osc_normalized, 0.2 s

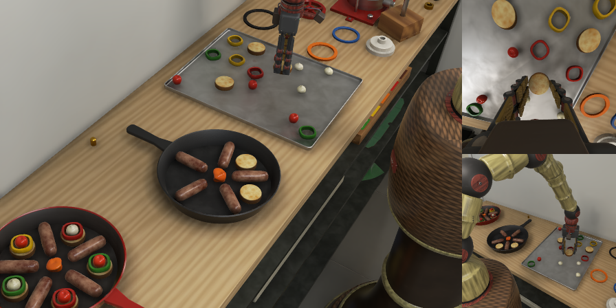R 470 -403 71, 0 1 -100, -13 -99 -1, 50. Base. Camera 621 1237 1226, -1 -73 -68, -100 -5 7

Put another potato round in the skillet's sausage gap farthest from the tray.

[0.073, 0.227, 0.109, -0.006, 0.002, -0.007, 0.29, 0.000, 0.000, 0.000]
